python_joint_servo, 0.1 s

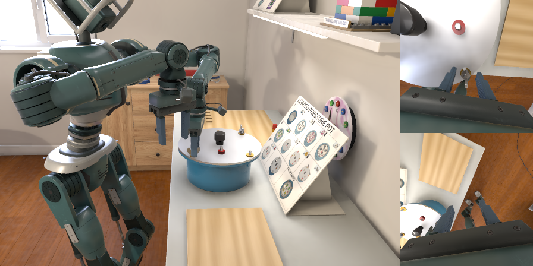R joints 103 46 -85 102 -77 102 88, 444 -202 295, 0 0 -100, -51 -86 0, 58. L joints 95 18 -99 99 -86 82 96, 416 15 157, 0 0 -100, 26 -97 0, 46. Torso joints 465. Base. Camera 787 -902 635, -33 86 -39, 93 37 1
right.servo_j([1.802, 0.809, -1.482, 1.786, -1.352, 1.784, 1.540])
right.gripper.move(0.058)
left.servo_j([1.662, 0.312, -1.723, 1.737, -1.503, 1.435, 1.674])
left.gripper.move(0.046)
torso.move(0.465)
base.move(0.000, 0.000, 0.000)

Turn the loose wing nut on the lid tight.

right.servo_j([1.802, 0.809, -1.481, 1.787, -1.352, 1.784, 1.540])
left.servo_j([1.652, 0.315, -1.732, 1.761, -1.516, 1.424, 1.694])
